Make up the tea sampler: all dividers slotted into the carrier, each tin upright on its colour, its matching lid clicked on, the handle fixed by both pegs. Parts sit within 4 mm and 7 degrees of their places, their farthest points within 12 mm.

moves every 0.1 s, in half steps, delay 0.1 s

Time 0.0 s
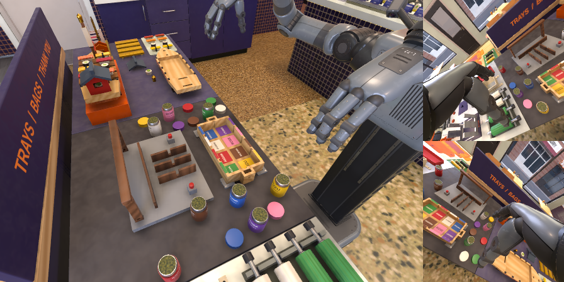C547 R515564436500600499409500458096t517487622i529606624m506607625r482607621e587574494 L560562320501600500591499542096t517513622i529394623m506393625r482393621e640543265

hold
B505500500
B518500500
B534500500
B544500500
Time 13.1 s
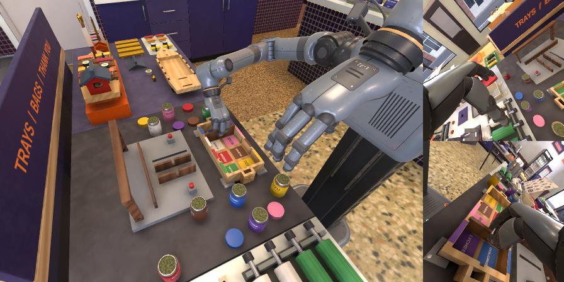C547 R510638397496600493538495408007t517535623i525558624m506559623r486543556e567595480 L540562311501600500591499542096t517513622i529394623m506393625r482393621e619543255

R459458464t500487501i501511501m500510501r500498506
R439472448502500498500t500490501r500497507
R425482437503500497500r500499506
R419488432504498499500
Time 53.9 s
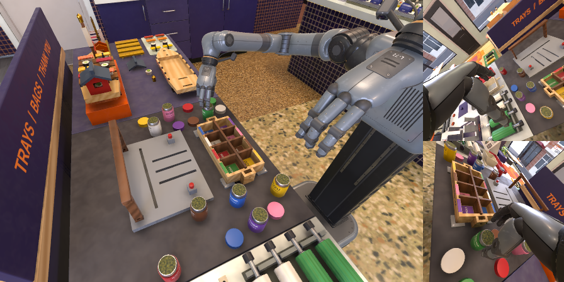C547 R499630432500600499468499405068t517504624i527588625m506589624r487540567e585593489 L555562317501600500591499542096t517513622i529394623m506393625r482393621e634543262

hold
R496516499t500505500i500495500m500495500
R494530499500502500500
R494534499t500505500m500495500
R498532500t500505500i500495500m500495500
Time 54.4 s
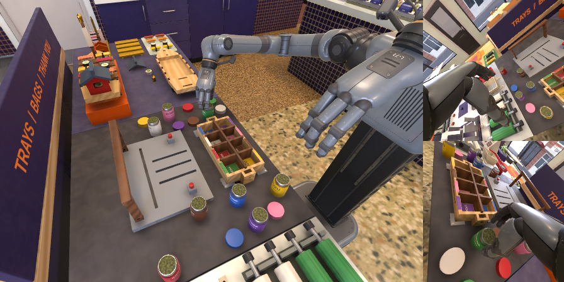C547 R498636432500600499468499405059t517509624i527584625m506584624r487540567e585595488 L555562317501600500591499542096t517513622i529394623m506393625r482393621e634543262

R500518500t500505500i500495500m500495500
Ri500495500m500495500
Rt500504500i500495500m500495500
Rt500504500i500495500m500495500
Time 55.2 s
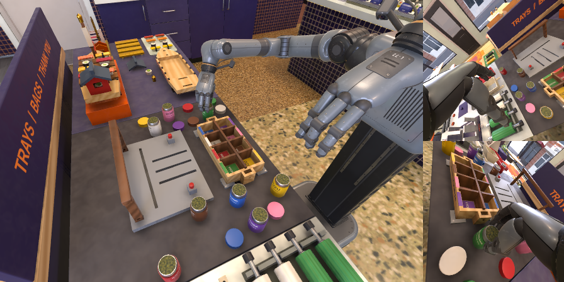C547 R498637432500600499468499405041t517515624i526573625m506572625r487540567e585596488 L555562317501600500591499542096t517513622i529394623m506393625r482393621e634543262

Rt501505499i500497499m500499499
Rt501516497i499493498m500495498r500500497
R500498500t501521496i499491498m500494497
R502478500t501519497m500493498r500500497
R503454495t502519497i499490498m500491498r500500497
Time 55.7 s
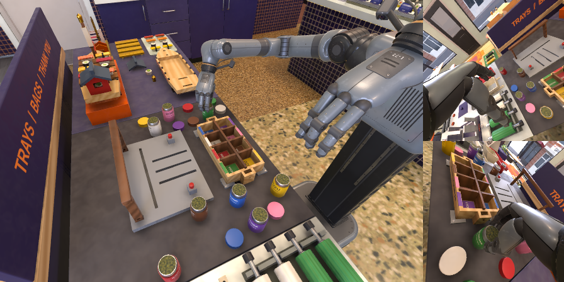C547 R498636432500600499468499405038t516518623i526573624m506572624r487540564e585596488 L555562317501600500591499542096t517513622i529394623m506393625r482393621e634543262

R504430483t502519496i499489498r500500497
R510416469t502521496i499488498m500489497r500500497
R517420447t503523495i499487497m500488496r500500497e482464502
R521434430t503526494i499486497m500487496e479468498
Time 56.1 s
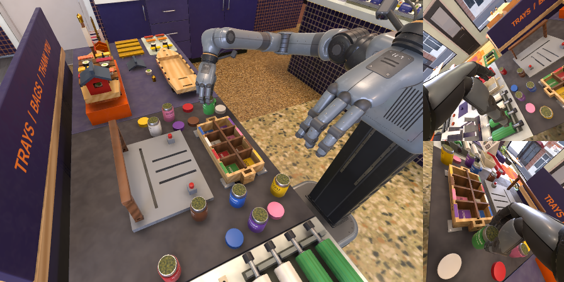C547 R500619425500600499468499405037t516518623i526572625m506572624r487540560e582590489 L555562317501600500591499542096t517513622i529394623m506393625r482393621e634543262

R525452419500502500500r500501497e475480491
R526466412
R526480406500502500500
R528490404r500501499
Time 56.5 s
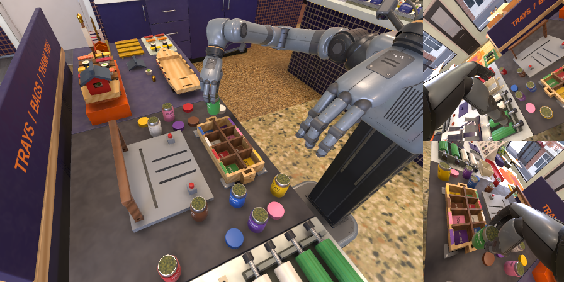C547 R506611406500600500467500406037t516518623i526572625m506572625r487541557e576586486 L555562317501600500591499542096t517513622i529394623m506393625r482393621e634543262

R528496404500502500500
R528498404498502500500
R528500404498502500500
R528504404498502500500
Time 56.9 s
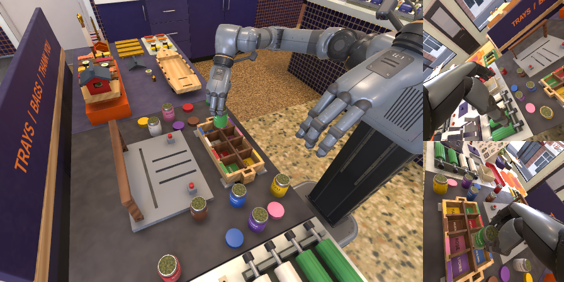C547 R512611387500600500466500406037t516518623i526572625m506572625r487542557e567586479 L555562317501600500591499542096t517513622i529394623m506393625r482393621e634543262

R528508404498502500500
R526512406
R526520412
R522528425
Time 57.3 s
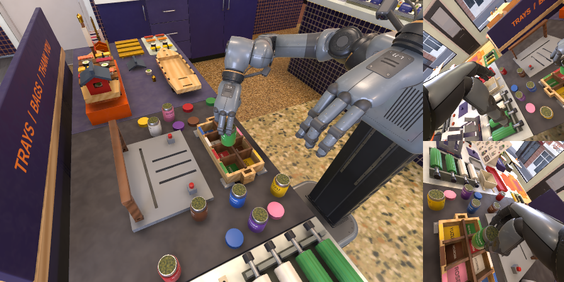C547 R518613366500600500465500406037t516518623i526572625m506572625r487542557e558591467 L555562317501600500591499542096t517513622i529394623m506393625r482393621e634543262

R513532450498502500500
R508530474
R504522489
R503512495
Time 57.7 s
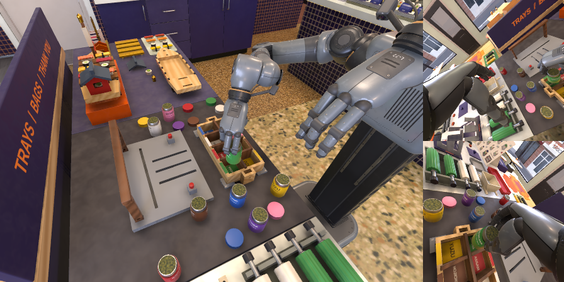C547 R521620356500600499464499407037t516518623i526572625m506572625r487542557e556595462 L555562317501600500591499542096t517513622i529394623m506393625r482393621e634543262

hold
hold
R500500500
hold
hold
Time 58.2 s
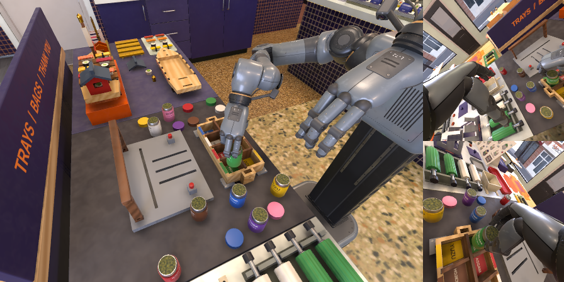C547 R521621356500600499464499407037t516518623i526572625m506572625r487542557e557596462 L555562317501600500591499542096t517513622i529394623m506393625r482393621e634543262

hold
R500502502498500502500
R500506502499500504500
R500522502499500504500
R500538500
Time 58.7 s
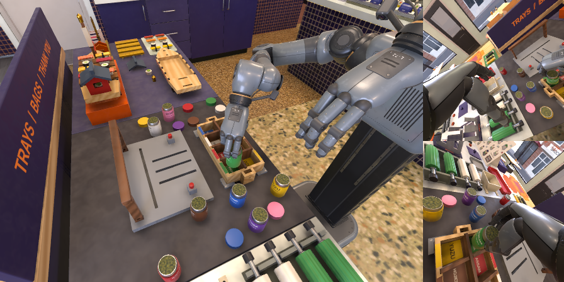C547 R521623356498600498464498407037t516518623i526572625m506572625r487542557e558597463 L555562317501600500591499542096t517513622i529394623m506393625r482393621e634543262

R500548500
R500550500t504526494m500487495r500501499
R500538500
R500524500
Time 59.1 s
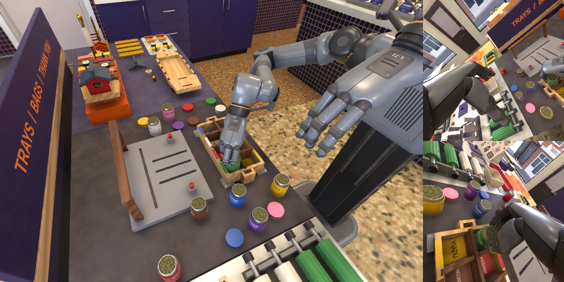C547 R521633356498600498464497407037t517518623i526572625m506572625r486543556e560601464 L555562317501600500591499542096t517513622i529394623m506393625r482393621e634543262

hold
R500502500
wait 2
R500502500t501514498i499493499m500493498
R500504500t499500500i500499500m500499500
Rt500499500i500501500m500501500
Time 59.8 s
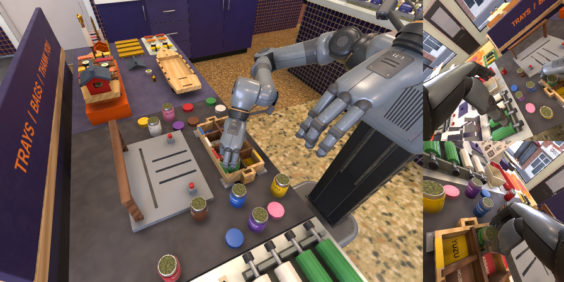C547 R521634356498600498464497407040t517516624i526573625m506572625r486543556e560601464 L555562317501600500591499542096t517513622i529394623m506393625r482393621e634543262

R500500502t500499500i500502500m500502500
R500484502t500499500i500502500m500503500
R497464503t500498500i500502500m500503500
R477452515t500492500i501508500m500509500r500498504
R456454530t500488500i501513500m500514500r500497506
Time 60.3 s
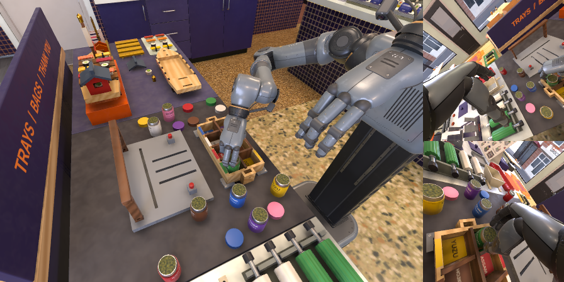C547 R519628358498600498464497407046t517514624i526577625m506577625r486543557e559598464 L555562317501600500591499542096t517513622i529394623m506393625r482393621e634543262

R432464546500506500500t500490500i501512500r500498508
R418478555500514498500
R411488561500516498500r500500505
R411494559502514500500
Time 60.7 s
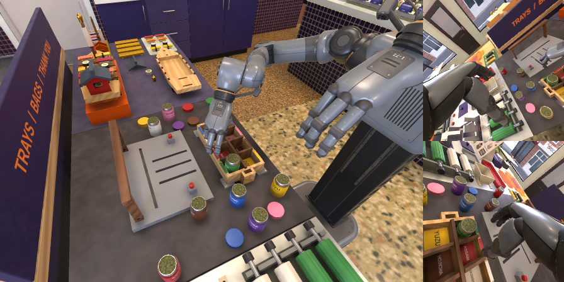C547 R504623367499600498458497409067t517504624i527588625m506588625r487540564e559593467 L555562317501600500591499542096t517513622i529394623m506393625r482393621e634543262

R411496559502512500500
R413496558500512500500t500501500
R413500560500512500500
R413502558500512500500
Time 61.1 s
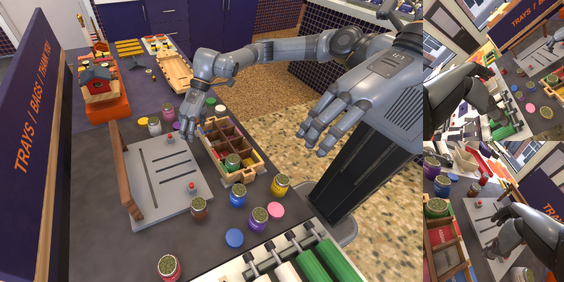C547 R482622382499600499449498414068t517504624i527589625m506589625r487540566e557591465 L555562317501600500591499542096t517513622i529394623m506393625r482393621e634543262

R413500558500512500500
R413500558502512500500
R413504558502514500500
R413508558500514500500
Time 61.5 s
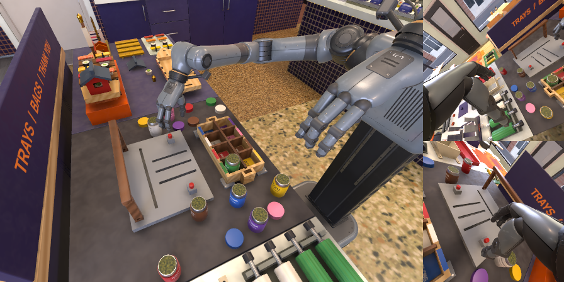C547 R464622393500600499442499419068t517504624i527589625m506589625r487540567e552589458 L555562317501600500591499542096t517513622i529394623m506393625r482393621e634543262

R416514556500512500500
R425520549500510502500
R448526534500506502500
R469528519
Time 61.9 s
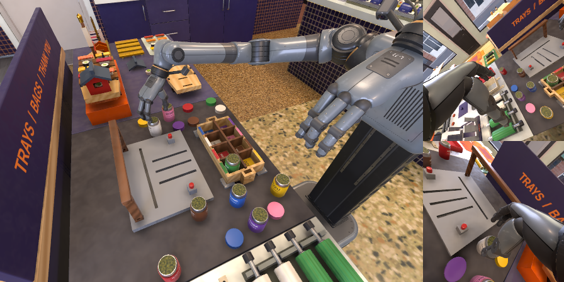C547 R447626405501600499435500424068t517504624i527589625m506589625r487540567e546585447 L555562317501600500591499542096t517513622i529394623m506393625r482393621e634543262

R484520510
R491512504
hold
hold
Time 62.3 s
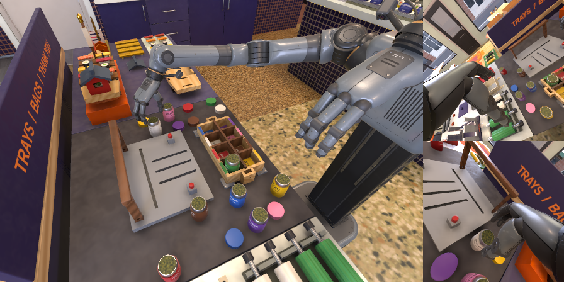C547 R444630407500600499435500424068t517504624i527589625m506589625r487540567e545585443 L555562317501600500591499542096t517513622i529394623m506393625r482393621e634543262

hold
hold
hold
R498514502502502500500t500505500i500496500m500495500
R496528501502502502500
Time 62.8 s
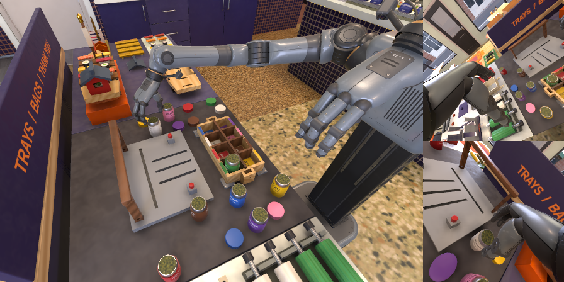C547 R444632407500600500434500424063t517507624i527587625m506586625r487540567e545585443 L555562317501600500591499542096t517513622i529394623m506393625r482393621e634543262

R498534498t500505500m500495500
R498530500t500504500i500496500m500495500
R500518500t500504500i500496500m500495500
Rt500504500i500496500m500495500
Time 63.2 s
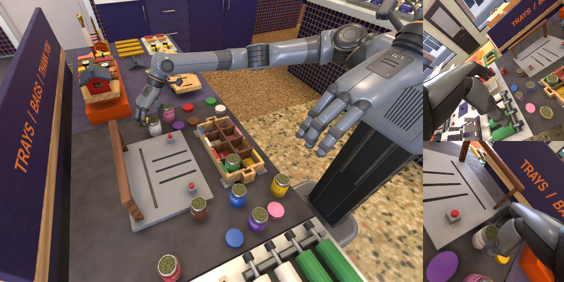C547 R443637407499600500434500424054t517511624i527583625m506581625r487540567e545587441 L555562317501600500591499542096t517513622i529394623m506393625r482393621e634543262

Rt500504500i500496500m500495500
Rt500504500i500495500m500495500
Rt500504500i500495500m500495500
Rt500504500i499495500m500495500
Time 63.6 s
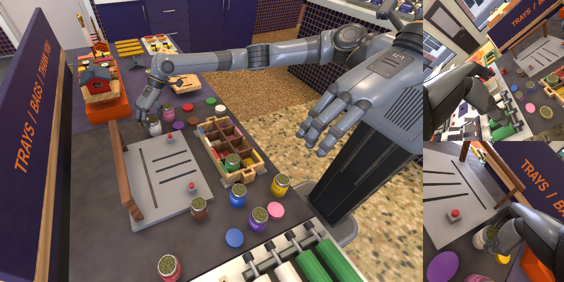C547 R443637407499600501434500424044t517515624i526577625m506575625r487540567e545587442 L555562317501600500591499542096t517513622i529394623m506393625r482393621e634543262

Rt500504500i499494500m500495500
Rt500499500i499494500m500500499
Rt500505499i500497499m500498499
Rt501508499m500497499r500500499
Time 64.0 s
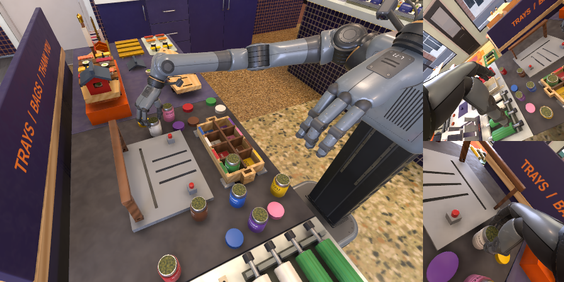C547 R443637407499600501434500424041t517516624i526573625m506573624r487540567e545587442 L555562317501600500591499542096t517513622i529394623m506393625r482393621e634543262

R500496502t501509499i500498499m500496499r500500498
R504476499r500500497
R513454495i500496500m500496499
R536438488t500508499m500495499r500500498
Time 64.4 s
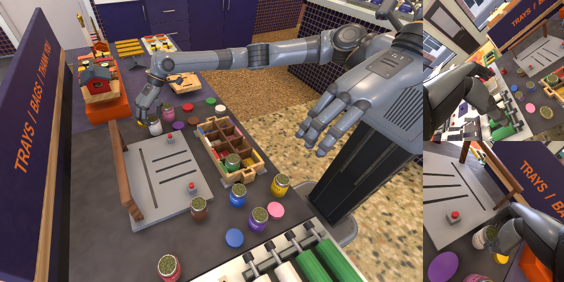C547 R445631406499600501434500425039t517517623i526574625m506573624r487540564e546587445 L555562317501600500591499542096t517513622i529394623m506393625r482393621e634543262

R564432482500496500500t500510499i500495499r500501498e528500578
R583440476500488500500t500511499i500494499m500494499e532494579
R594452471500480498500t501513498m500493498
R597462468500480498500
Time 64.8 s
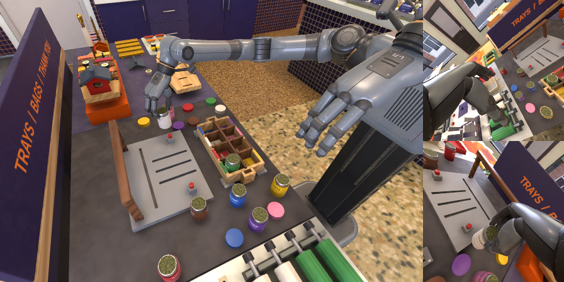C547 R461620401499600500441500419038t516517624i526573625m506572624r487541562e553586461 L555561317501600500591499542096t517513622i529394623m506393625r482393621e634543262

R597470466500480498500t502515498i500493499m500492498r500500499
R599474466500482498500
R599478468500482498500t501517497i499492499m500491498r500500498
R601484467500480498500
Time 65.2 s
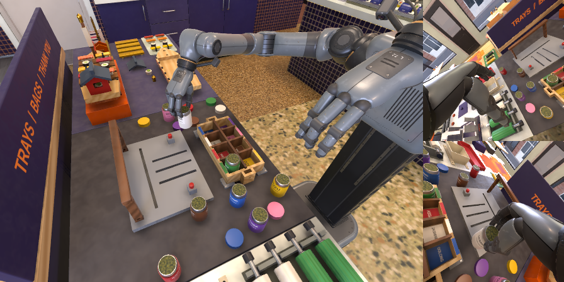C547 R483614394499600500452500412038t517518624i526573625m506572625r487541561e560585472 L555562317501600500591499542096t517513622i529394623m506393625r482393621e634543262

R599490468500478498500t501519496i499491498m500490497
R594504469498482498500t502521496i499489498m500488496r500501499
R580518472498488498500
R553530480t502523495i499488498m500487496r500501499
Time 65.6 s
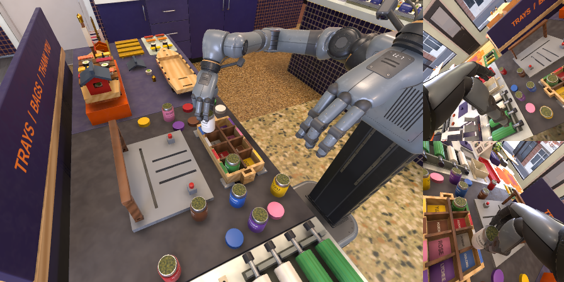C547 R503615388499600499464499407037t516518624i526572625m506572625r487542559e566585479 L555562317501600500591499542096t517513622i529394623m506393625r482393621e634543262

R528534490
R513528495t503525494i499488497m500486495r500500499
R504514499500500498500t503526494i499487497r500500498
R502504500t503527493m500485495
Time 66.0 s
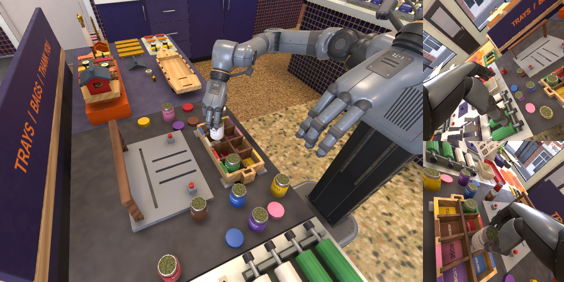C547 R507620386500600499464499407037t516518624i526572625m506572625r487542558e568587480 L555562317501600500591499542096t517513622i529394623m506393625r482393621e634543262

Rt503528493i499487497
hold
hold
hold
R500504500499500506500
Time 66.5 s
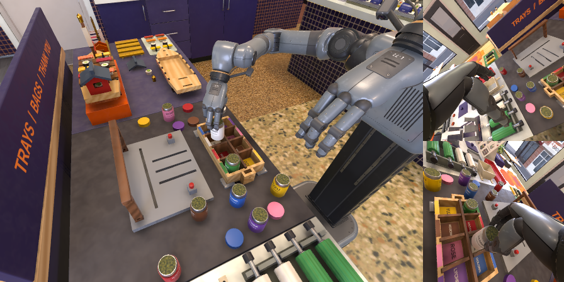C547 R507620386500600499464499407037t516518624i526572625m506572625r486542557e568587480 L555562317501600500591499542096t517513622i529394623m506393625r482393621e634543262

R502510500498500511500
R502524502
R500538502
R500548500
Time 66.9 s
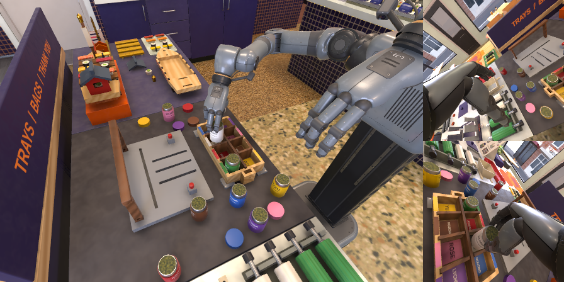C547 R507627386496600498464497407037t516518624i526572625m506572625r486542557e570589481 L555562317501600500591499542096t517513622i529394623m506393625r482393621e634543262

R500550500
R500538498
R500524500
hold
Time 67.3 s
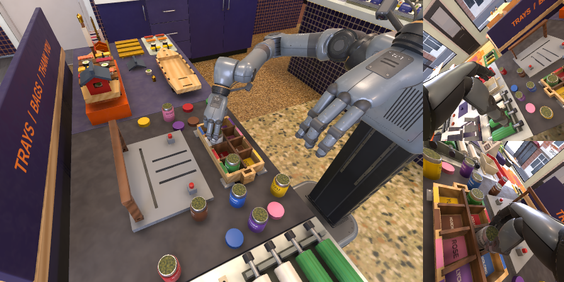C547 R507634386496600498464497407037t516518624i526572625m506572625r486542557e571592481 L555562317501600500591499542096t517513622i529394623m506393625r482393621e634543262

R502502500
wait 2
R500502500t502522496i499490498m500488496
R500504500t501507499i500497499m500496499
Rt500499500i500501500m500501500
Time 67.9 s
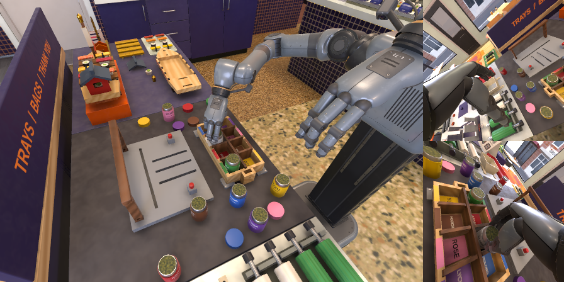C547 R507634386496600498464497407038t516518624i526572625m506571625r486542557e571592480 L555562317501600500591499542096t517513622i529394623m506393625r482393621e634543262

R500500500t500499500i500501500m500502500
R500484500500500500500t500498500i500502500m500502500
R497464503t500498500i500502500m500503500
R480454519t500495500i501506500m500506500r500499501
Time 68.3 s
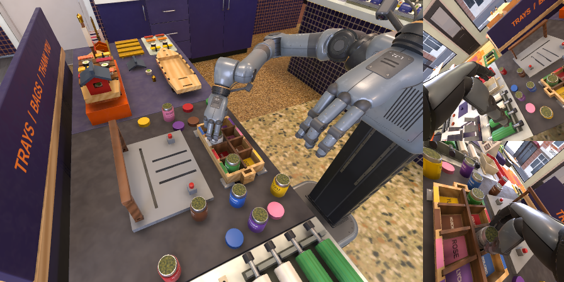C547 R507631386496600498464497407042t516515624i526575625m506574625r486542557e571591481 L555562317501600500591499542096t517513622i529394623m506393625r482393621e634543262

R457458538t500491500i501511500m500511500r500499505
R436470553500502498500t501489500i501513500m500514500r500498506
R422482564500504498500t501493500r500498506
R417490568502506498500r500499505
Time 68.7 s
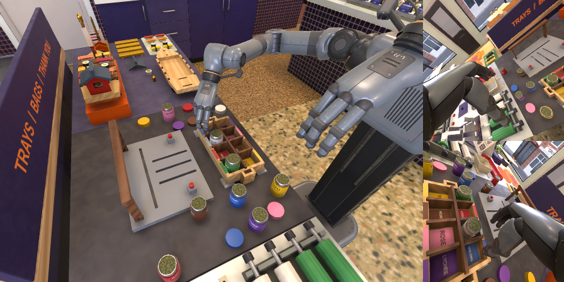C547 R492624399497600498462497407067t517505624i527588625m506589625r487540564e569587480 L555562317501600500591499542096t517513622i529394623m506393625r482393621e634543262

R419494569502506498500
R421496567502504498500
R419500567502504498500r500500501
R417504570502506500500
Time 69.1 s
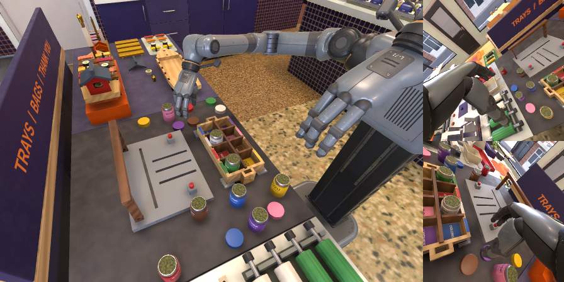C547 R473624414499600499459499409068t517504624i527589625m506590625r487540566e563587474 L555562317501600500591499542096t517513622i529394623m506393625r482393621e634543262

R419506569500506500500
R423512566500504500500
R429516559502504500500
R450522542
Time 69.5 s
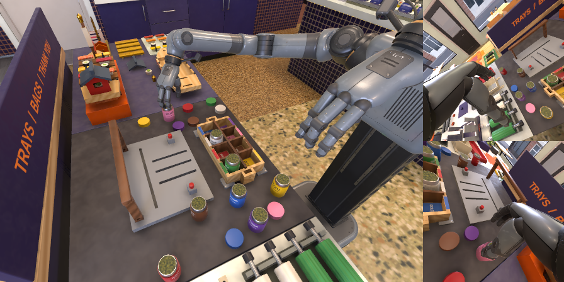C547 R459626427500600499457499410068t517504624i527589625m506590625r487540566e554586463 L555562317501600500591499542096t517513622i529394623m506393625r482393621e634543262

R469524525
R483520516
R492510508
R497502503500500500500
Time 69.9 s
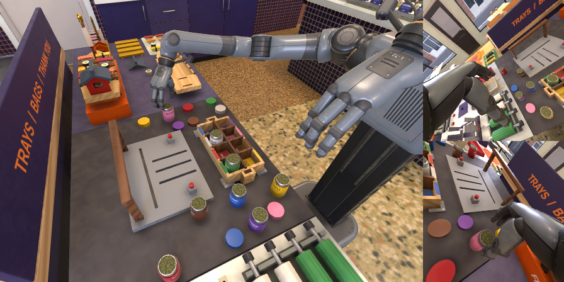C547 R454630430500600500456500410068t517504624i527589625m506590625r487540566e550585457 L555562317501600500591499542096t517513622i529394623m506393625r482393621e634543262

hold
hold
hold
hold
R500516500t500504500i500496500m500495500
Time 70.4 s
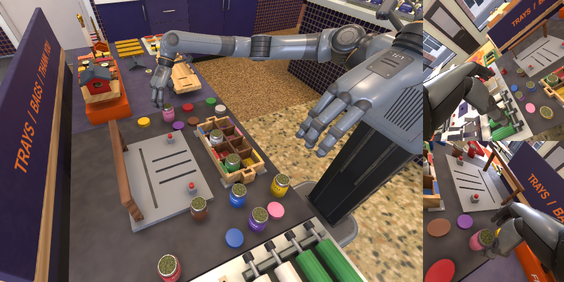C547 R454630430500600500456500410068t517504624i527589625m506590625r487540566e550585457 L555562317501600500591499542096t517513622i529394623m506393625r482393621e634543262

R500530500
R500536498
R500530500t500504500i500496500m500495500
R500518500i500496500m500494500
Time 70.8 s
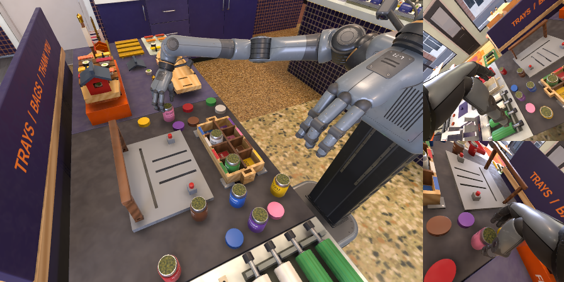C547 R454637430500600500456500410059t517508624i527584625m506584625r487540566e550587455 L555562317501600500591499542096t517513622i529394623m506393625r482393621e634543262

Rt500504500i500496500
Rt500504500i500496500m500494500
Rt500504500i500495500m500494500
Rt500504500i500495500m500494500
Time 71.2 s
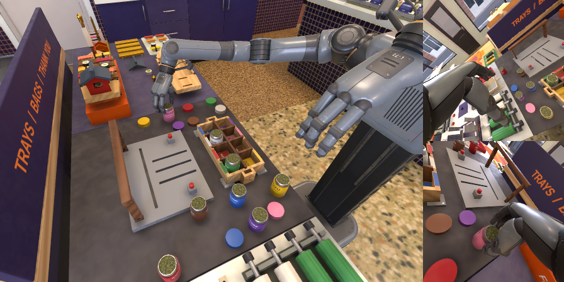C547 R454637430500600500456500410048t517513624i526579625m506577625r487540566e550587455 L555562317501600500591499542096t517513622i529394623m506393625r482393621e634543262

Rt500504500i499494500m500494500
Rt500504500i499494500m500494500
R502500500t500499500i499494500m500498499
Rt500504499i500497499m500497498
